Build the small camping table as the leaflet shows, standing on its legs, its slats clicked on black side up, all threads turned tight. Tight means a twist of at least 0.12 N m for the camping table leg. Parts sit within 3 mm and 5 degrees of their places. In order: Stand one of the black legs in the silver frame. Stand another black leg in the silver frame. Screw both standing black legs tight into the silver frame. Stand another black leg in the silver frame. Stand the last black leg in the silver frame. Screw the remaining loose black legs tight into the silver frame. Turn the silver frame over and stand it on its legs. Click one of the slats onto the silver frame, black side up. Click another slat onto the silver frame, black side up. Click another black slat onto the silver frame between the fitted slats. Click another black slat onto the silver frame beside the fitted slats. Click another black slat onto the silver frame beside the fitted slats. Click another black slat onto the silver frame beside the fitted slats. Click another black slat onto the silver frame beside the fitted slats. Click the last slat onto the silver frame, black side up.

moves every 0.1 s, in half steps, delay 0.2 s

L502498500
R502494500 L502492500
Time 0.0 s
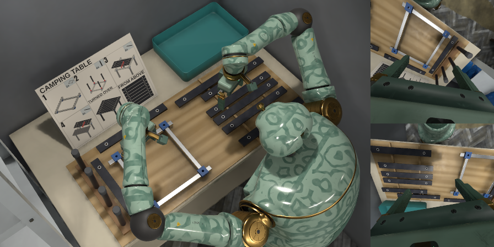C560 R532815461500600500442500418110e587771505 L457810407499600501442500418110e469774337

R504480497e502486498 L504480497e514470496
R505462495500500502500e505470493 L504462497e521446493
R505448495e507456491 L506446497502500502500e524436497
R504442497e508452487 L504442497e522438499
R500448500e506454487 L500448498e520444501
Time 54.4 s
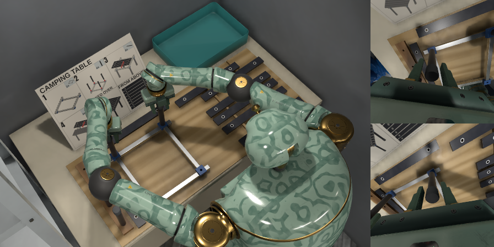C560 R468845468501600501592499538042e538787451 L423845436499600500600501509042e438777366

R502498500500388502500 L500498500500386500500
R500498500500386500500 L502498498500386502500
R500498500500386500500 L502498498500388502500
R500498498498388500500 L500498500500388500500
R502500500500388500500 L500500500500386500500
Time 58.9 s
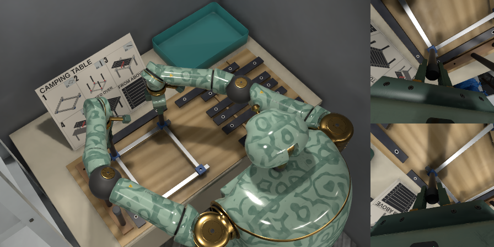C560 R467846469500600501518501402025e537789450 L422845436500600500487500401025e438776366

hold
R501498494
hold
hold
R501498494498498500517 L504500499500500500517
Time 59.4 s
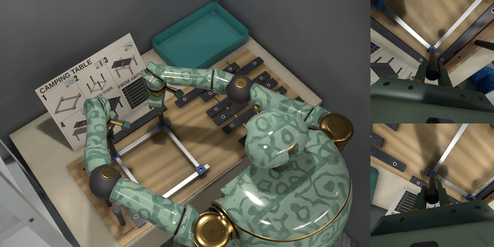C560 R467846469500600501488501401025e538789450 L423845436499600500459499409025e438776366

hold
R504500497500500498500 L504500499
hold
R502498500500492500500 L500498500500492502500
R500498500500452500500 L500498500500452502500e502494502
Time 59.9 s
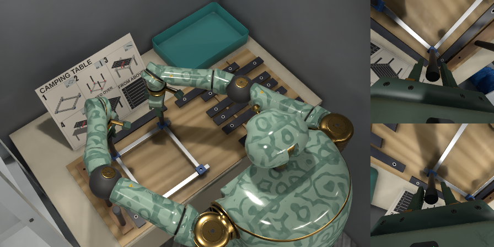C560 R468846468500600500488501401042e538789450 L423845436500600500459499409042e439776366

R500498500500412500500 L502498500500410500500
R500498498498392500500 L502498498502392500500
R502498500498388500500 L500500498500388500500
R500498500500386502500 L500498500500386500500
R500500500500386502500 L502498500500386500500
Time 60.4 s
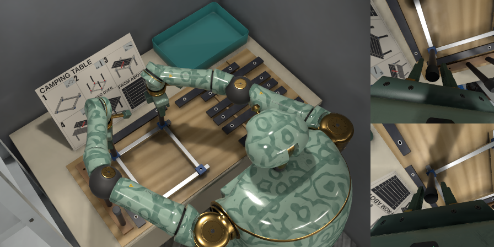C560 R467845468501600500550500413042e537788449 L423845436499600500521500402042e439775366

R500500500500386500500 L502498500500386502500
R500498498500386500500 L500500498500386502500
R500498498498386500500 L500500498500388500500
R502500500500388500500 L502500500502388500500
R500500500500388502500 L502498500502388502500
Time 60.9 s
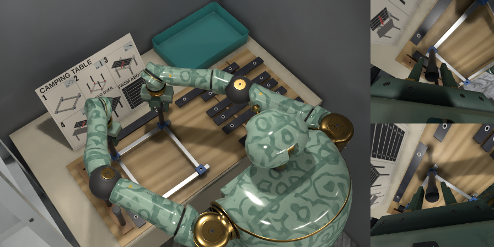C560 R467845468501600500600499500042e537788449 L423845436499600499595501470042e438776366

R500498500500386502500 L502498500500386500500
R500498500498388500500 L500498500500386500500
R500498500500386500500 L500500500500386500500
R500498498500386500500 L502500498500386500500
R500498500500386502500 L502498498500386500500
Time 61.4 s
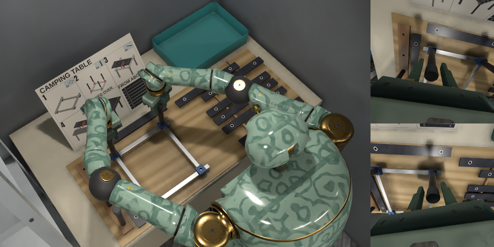C560 R467846469501600500551500586042e537787449 L423845436499600500574501567042e438778366

R500498500498386500500 L502498500500388502500
R502498500498388500500 L500498500500388502500
R502500498500386500500 L500498498500386500500
R500498500500386502500 L502498498500386500500e500500500
R500498498498388500500 L502500500500388500500
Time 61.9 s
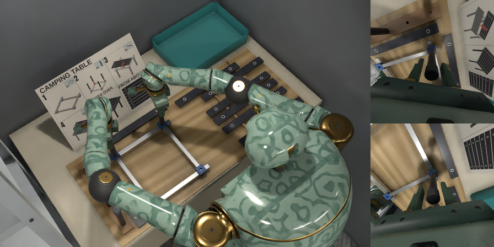C560 R467846468501600500460500592042e536787448 L423845436499600500489500599042e437780365

R500498500500388500500 L500498500500388500500
R500500498500386500500 L500500498500386500500
R502500500500394500500 L502500498500392500500
R502500500498434500500 L502498500500434500500
R502498500500474500500 L500498500500476500500
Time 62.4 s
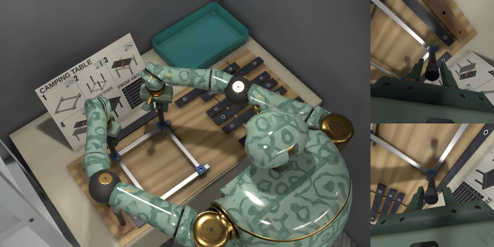C560 R467846468501600500400501501042e536786448 L423845436499600499405500531042e437781365

hold
R500498500500500500476 L502498500500500500476
L502498500
hold
hold
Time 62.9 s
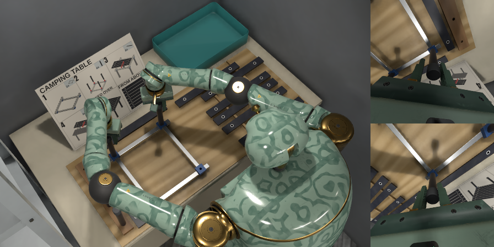C560 R467845469501600500402501481025e536786447 L423845436499600500401499511026e437782365

hold
R502500498500502500490
L502498500500500500490
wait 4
R502500498500544500500 L502500500500546500500
R502500498500590500500 L502500500500592500500
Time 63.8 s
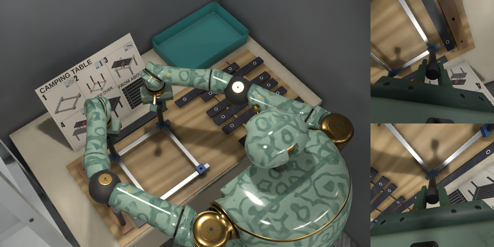C560 R467845469501600500402501482025e536786447 L423845436499600500401499511025e437781365

R502500498500608500500 L502500500500608500500
R502500500500610500500 L502500500500608500500
R502500500500612500500 L500500500500610500500
R502500500500610498500 L500500500500612500500
R502500500500610498500 L500500500500612500500
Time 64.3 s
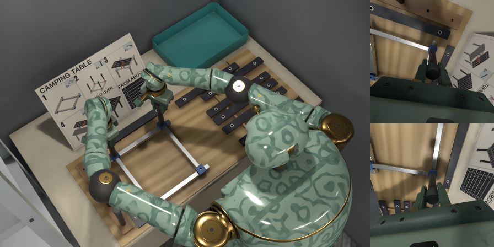C560 R467846468500600500420500559025e536786448 L423845436499600500441500581025e437780365

R502500500502610498500 L500500498500610500500
R502500500502610498500 L500500500500610500500
R502500498500610498500 L500500500500610500500
R502500498500608498500 L500500502500610500500
R502500498500610498500 L500500502500612500500
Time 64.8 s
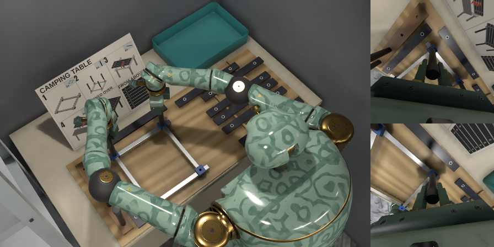C560 R467846469500600500508500600025e536787448 L423845436499600500538500592025e437779365

R501500496500610498500e500508498 L502500502500612500500
R501500496500610498500 L504500501500610500500
R501500496500610498500 L504500503500612500500
R501500494500608498500 L504500503500612500500
R501500494500608498500 L506500503500612500500
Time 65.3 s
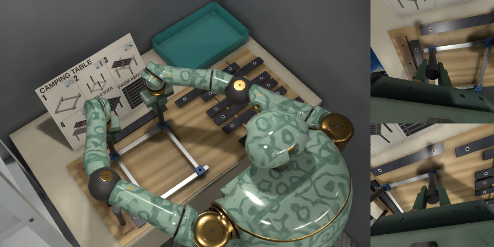C560 R467846469500600501584500555025e536788448 L423845435499600500596501526025e438777365

R501500494500610498500 L509500505500610500500
R499500492500612498500 L509500505498612500500
R499500494500604498500 L511500505498612500500
R499500494500568498500 L510500503500612500500
L510500503500612500500
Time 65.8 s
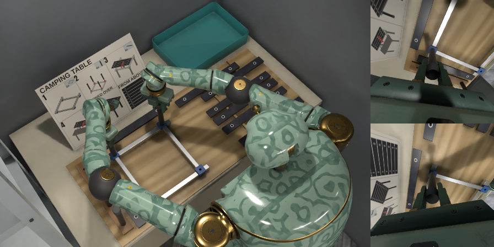C560 R467846469500600501587500451026e537788449 L422845436500600500566500425025e438777366

R501500496500506500500 L508500503500612500500
L508500503500604500500
L508500501500566502500
L504500499500530502500
hold
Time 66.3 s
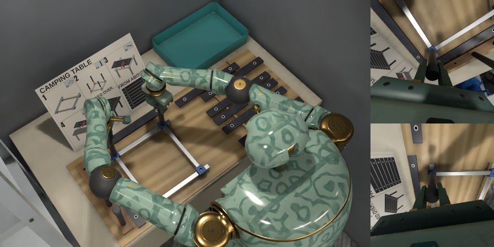C560 R467846469500600501576500435025e537788449 L423845436500600500478499403026e438776366

hold
R500500498498502500530 L502500500500502500530
hold
R500500500500500500500 L502498500
R500498500
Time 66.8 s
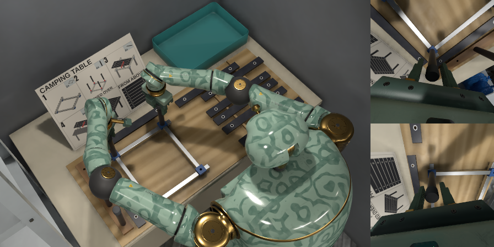C560 R467846468500600500575500434052e537788449 L423846436499600500472500404055e438776366

R500492498500498500500 L502494500500498500500
R500470498500484500500 L500476500500486500500
R504444499500470500500 L500452498500472500500
R515428506500464500500 L501430496500464500500
R530428514500464500500 L503424490500464500500
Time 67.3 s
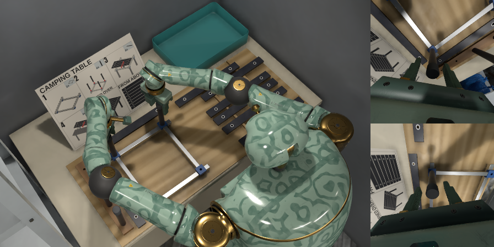C560 R467843468500600500578500438055e536787448 L423844436499600500476500403055e439775366

R554452527500464500500 L499448464500464500500
R575478536500464500500e587482595 L497478434500464498500
R586492541500464502500 L497496416500464498500
R588494543500464500500 L496500412500464500500e481490416
R590494543500464500500 L496502412498464500500
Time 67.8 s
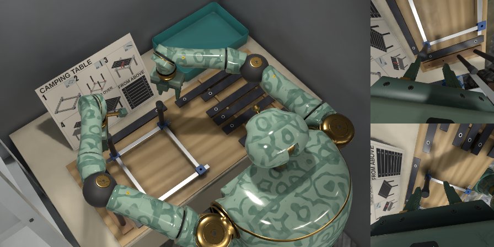C560 R477830474500600501594500467055e549777463 L423830429499600500509500400055e437767357

R590494543498464500500 L499504413498464498500
R588494543498464500500 L497510414500464498500
R589494545500464498500 L495516416500464500500
R588494543500464498500 L498524422498464498500
R588494543500464500500 L499530434498464498500
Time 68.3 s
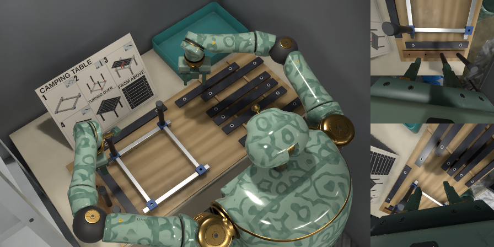C560 R500828485499600501600501500055e573775479 L421831406499600500541500409055e433767334

R588494543500464500500 L498528452500466500500
R588496543500464498500 L498522468500468500500
R586496541500464498500 L500512482498478500500
R580498538500464500500 L501504494
R565500532500464500500 L502500498500498500500
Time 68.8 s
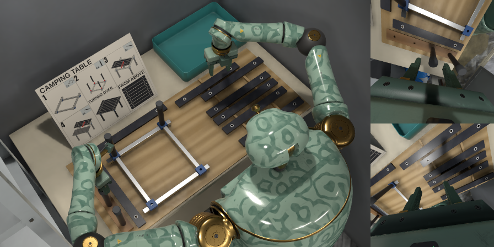C560 R526827498499600501593500536055e596773485 L420838390500600500570500428055e433773319

R545500522500466498500
R521498509500480498500
R506498503500492500500
hold
hold
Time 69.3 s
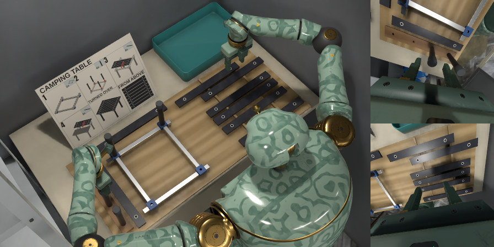C560 R538827504499600500581500559055e608772485 L421838389500600500571500430055e434774318

hold
hold
L500500500
R498500500
hold
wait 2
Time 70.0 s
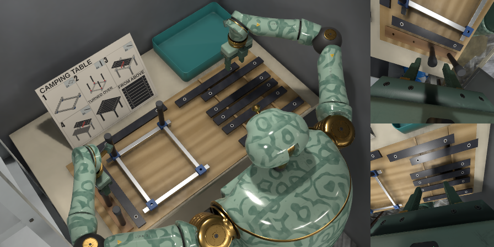C560 R538827504499600500580500560055e608772485 L421838389500600500571500430055e433774318

R502498498500470500500 L499516494500500500495
R502498498500440500500 L497534490
R500498498502426500500 L497546492e496526497
R500500498500426500500 L497546496
R500500500500426500500 L500542498
R500498502500426500500 L500532498500500502500
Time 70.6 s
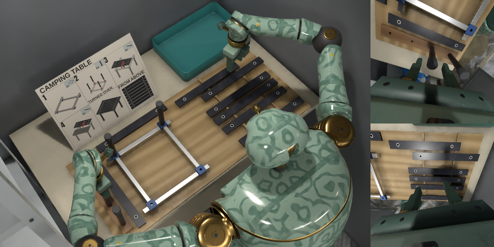C560 R538827504499600500555500584055e608771485 L420845388500600500571500429050e433777318

R502498500500426500500 L502520498
R502500498500426500500 L502508500500500500468
R502500498500426500500
R500498500500426500500 L500492500500500500460
R500498500500426502500 L500466500500500500490
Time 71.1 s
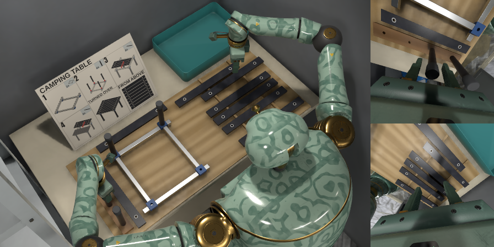C560 R538827504500600500489500599055e608770484 L420852388500600499571500429042e432780319

R500498498500426502500 L502434500500498500490
R502500498502426500500 L510410503500486500490
R502500500502426500500 L523404505500472500500
R502498500500426500500 L552430515500464500500
R502498500500426500500 L582464528498462500500
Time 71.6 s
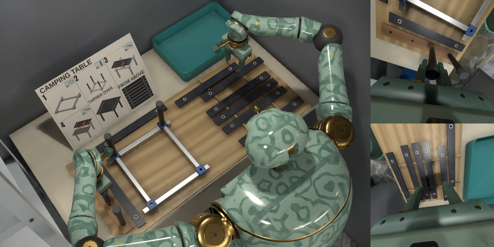C560 R538827504499600500429499570055e608768484 L421840388500600500574500433025e433776317

R500500500500426500500 L599486533498464500500
R500500500500426500500 L605496533500464498500
R500498500500426500500 L605500533502464498500e498486549
R502498498500426500500 L605502533500464498500
R502498500500426500500 L605500533500464498500
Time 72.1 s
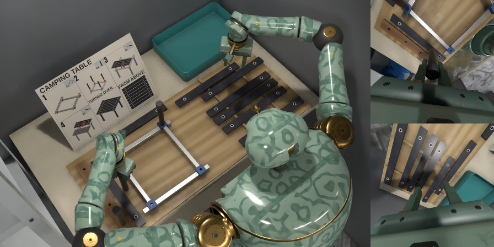C560 R538827504499600500400499509055e608767484 L441830395499600499592501461025e433772323

R500500500500430500500 L605502535502464500500
R500500500502456500500 L605502535502464500500
L605502533500464498500
R502498500500498500500 L605500533500464498500
L605500535500464498500
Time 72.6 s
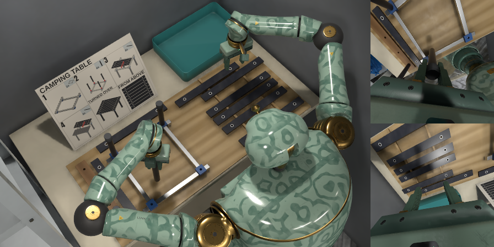C560 R538827504500600500413500451055e607766483 L469831404499600499600501493025e433768341

L605502535502464498500
L601502533502464498500
L587500529500464498500
L567500521500468500500
L540500513502478500500
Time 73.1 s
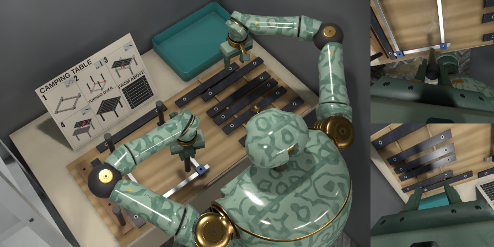C560 R538827504500600500413500450055e607766483 L493831412499600499597501523025e440769367

L517500504
L504500501500498498500
L502500500
hold
hold
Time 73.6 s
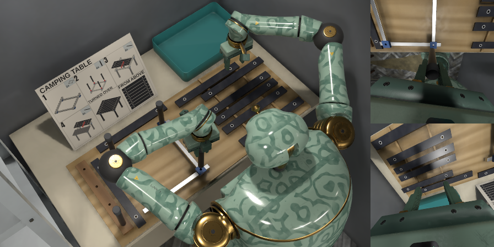C560 R538827504500600500413500450055e607766483 L505831416500600499591500542025e445770376

L499522510
L500544518
L500546514
L501534504
L500522498
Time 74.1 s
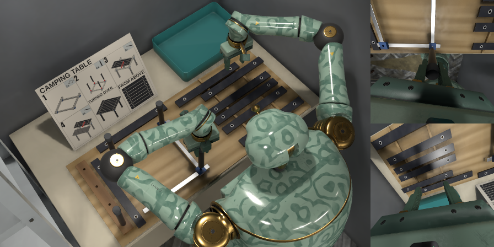C560 R538827504500600500413500450055e607766483 L505836418500600499591500542025e446772378

L500514498
L500512500
L502512500
R500500498 L502510498
L500508498502508500500
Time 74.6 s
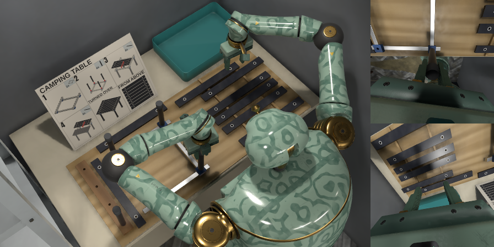C560 R538827504500600500413500450055e607766483 L505843419500600499591500542025e446776379

L500504498502546500500
L500502500500586500500
L500502500500608500500
L500502500502612500500
L502502500502612498500
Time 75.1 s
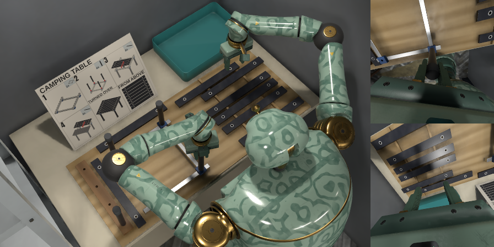C560 R538827504500600500413500450055e607766483 L505844419500600499599500511025e446775379

L502500500502606498500
L504500499502570498500
L504500499
hold
hold
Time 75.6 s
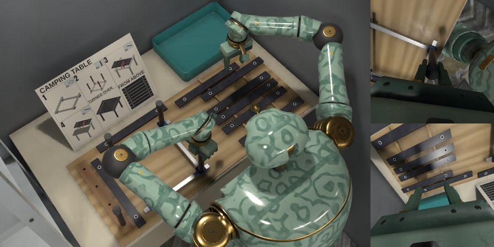C560 R538827504500600500413500450055e607766483 L505844419499600499571500429025e447770379

L504500497500502498530
hold
L502500500
hold
L500484500500492500500
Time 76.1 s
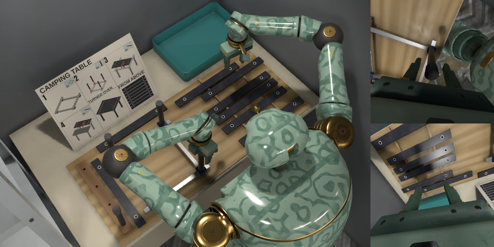C560 R538827504500600500413500450055e607766483 L505844419500600499569499427055e447770379

L500458498500476500500
L495438495500466500500
L487428490500464500500
L467442476500464500500
L442472459500464500500
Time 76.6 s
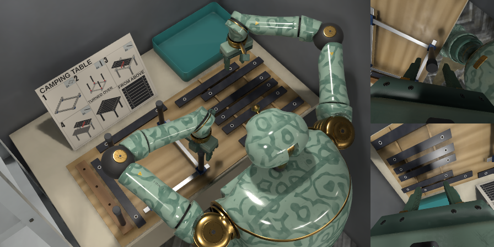C560 R538827504500600500413500450055e607766483 L505837419501600500579499438055e447767377

L427496449500464500500
L422502446500464500500e464502410
R494498483500492500500 L424502445498464502500
R484500454500480500500 L424502445498464502500
R472504427500472500500 L422502446498464500500
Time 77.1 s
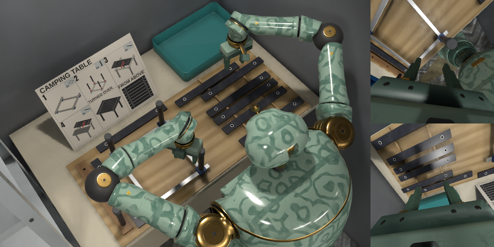C560 R538827504500600500413500450055e607766483 L490830408501600501595499468055e438764357

R464504410500470500500 L422502446500464500500
R461504404500468500500 L422502446500464502500
R461504404500468500500 L422502446498464502500
R461504404500468500500 L422502446498464502500
R461504404500468500500 L422504446498464502500
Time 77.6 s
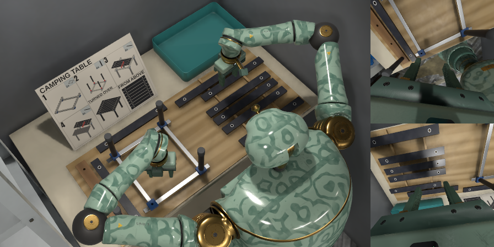C560 R532828488500600500425500434055e603764483 L471830396501600501600499498055e433769331

R463504404500468500500 L422508446498464502500
R463504404498468500500 L423514448498464500500
R461504404498468500500 L425522449498464500500
R461504404500468500500 L429530453498464502500
R461504404500468500500 L440530459498464502500
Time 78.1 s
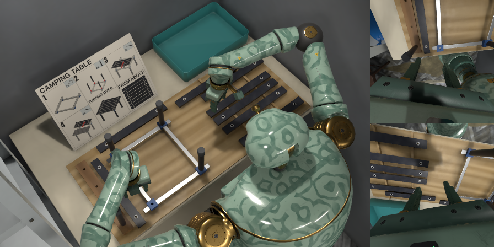C560 R522829462500600501448501414055e589763481 L451831381500600501595499531055e436778308

R463504404498468500500 L458522469500466502500
R463504404498468500500 L473514479500474502500
R463506406498468500500 L487506492498486502500
R466504414500470502500 L496502497
R473502433500470502500
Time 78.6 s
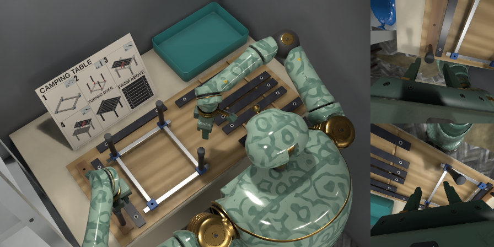C560 R510830434500600501479501402055e569762473 L435838371500600501579499561055e440785297

R482500454498476500500 L502500500500500500500
R491500477498488500500
hold
R500500500
L500498500
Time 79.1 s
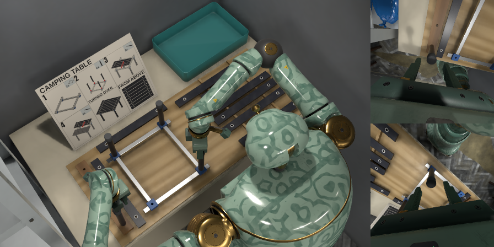C560 R504831418500600500501500400055e557762465 L435838370500600500578500563055e440785297

hold
hold
R504518503500500500495 L500518498500500500495
R509536505 L498538498
R506544503 L498548498
R502544502 L500546498
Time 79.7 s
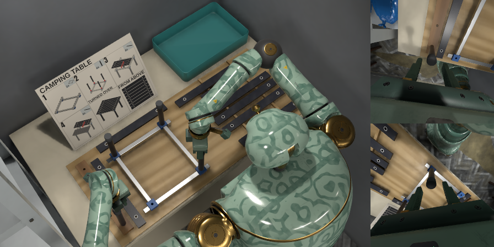C560 R504834419500600500501500400050e557763466 L435841370500600500578500563050e440785297

R502540500 L502542498
R502532500 L502534500
R502520500 L500520500
L500508500
hold
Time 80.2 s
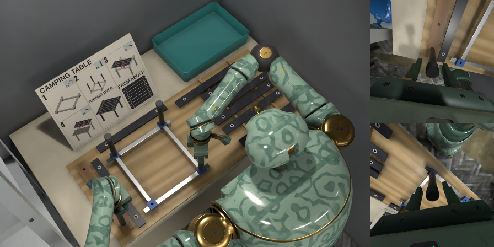C560 R505844419500600500501500400050e556769467 L434852370500600500578500562050e439787298

hold
R500500500500500500468 L500498500500500500468
R500500500
hold
L502500500
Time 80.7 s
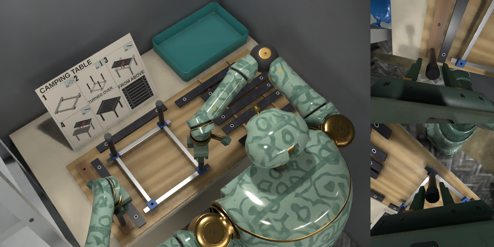C560 R505845419500600500501500400026e555770467 L434853370500600500578500563050e439787298

hold
hold
R500500500500500500490 L500494500500498500490
L500464500500492500490
L502432500500484500500
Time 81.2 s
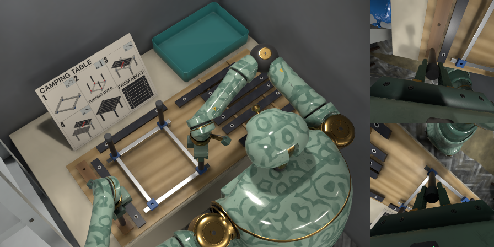C560 R505845419500600500501500400025e555770467 L434853370500600500578500563025e439787298

L511408505500476500500
Re498500500 L522404515500468500500e494470515
L551434536498464498500e485462538
L577468552498464498500e478458559
L589492561500464500500
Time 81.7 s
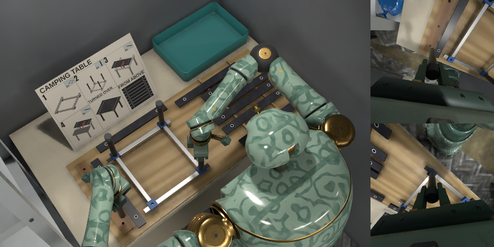C560 R505845419500600500501500400025e555770467 L437833372499600501563500578025e439784298

L589498561500464500500
L577504550500464498500
L558504539502458498500
L531502520502432498500
L511500507502406498500
